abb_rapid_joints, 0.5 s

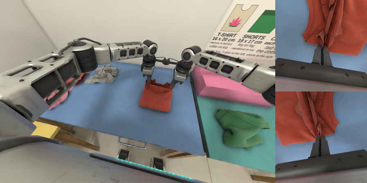R joints 77 25 -89 72 85 -78 -40, 530 -114 854, 0 11 -99, 100 -7 0, 3. L joints 80 9 -93 57 88 -77 -47, 541 30 854, -2 -10 -99, -100 7 1, 3. Torso joints 411. Base. Head 12 52. Camera 114 16 1277, 60 13 -79, 21 -98 0
T_ROB_R: MoveAbsJ [77.5,25.3,-89.3,71.9,84.6,-77.5,-39.7], vmax, fine, tool0;
T_ROB_R: g_MoveTo 3.4;
T_ROB_L: MoveAbsJ [79.6,9.2,-92.6,57.0,88.2,-77.2,-46.5], vmax, fine, tool0;
T_ROB_L: g_MoveTo 3.5;
Set_torso [410.9];
Set_base [0.0,0.0,0.0];
Set_head [11.9,52.0];

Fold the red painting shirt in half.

T_ROB_R: MoveAbsJ [74.7,19.9,-90.5,59.4,86.3,-75.0,-46.8], vmax, fine, tool0;
T_ROB_R: g_MoveTo 0.3;
T_ROB_L: MoveAbsJ [75.6,2.1,-92.0,40.6,88.7,-75.7,-56.1], vmax, fine, tool0;
T_ROB_L: g_MoveTo 1.6;
Set_base [-0.1,0.0,0.0];
